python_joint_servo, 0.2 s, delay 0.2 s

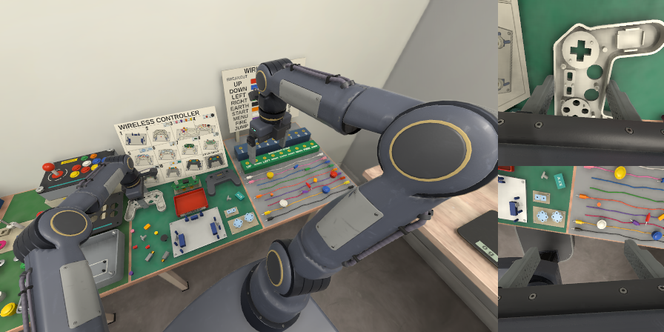R joints 25 -6 15 100 -18 83 -8, 338 -345 1124, 0 0 -100, 0 -100 0, 110. L joints -8 79 13 39 -35 70 -82, 658 55 817, 1 0 -100, -96 29 -1, 65. Torso joints 517. Base. Camera 36 -48 1528, 53 -40 -75, -60 -80 0
right.servo_j([0.434, -0.100, 0.267, 1.743, -0.321, 1.442, -0.133])
right.gripper.move(0.110)
left.servo_j([-0.139, 1.372, 0.227, 0.686, -0.611, 1.221, -1.426])
left.gripper.move(0.065)
torso.move(0.517)
base.move(0.000, 0.000, 0.000)

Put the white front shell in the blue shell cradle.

left.servo_j([-0.154, 1.318, 0.232, 0.700, -0.601, 1.265, -1.426])
left.gripper.move(0.054)
